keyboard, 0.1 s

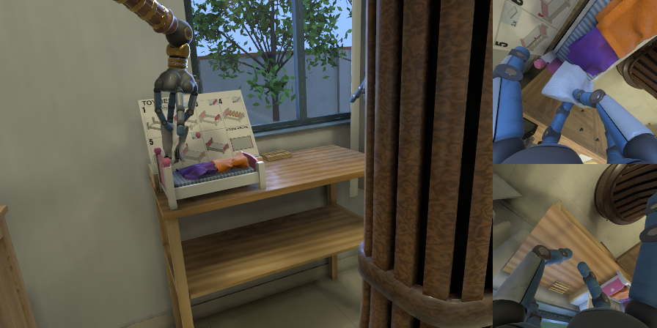R 468 154 1238, -16 98 -6, -92 -17 -34, 22, tips 0 -21 179, 146 0 157, 0 21 179, -144 0 159. L -242 144 1060, -17 98 -6, 92 18 34, 0, tips 0 6 179, 116 0 177, 0 -14 179, -115 0 177. Base. Camera 1144, -2 26 97, 100 8 0

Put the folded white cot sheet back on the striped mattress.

R> x1 L> f2 j1 x1
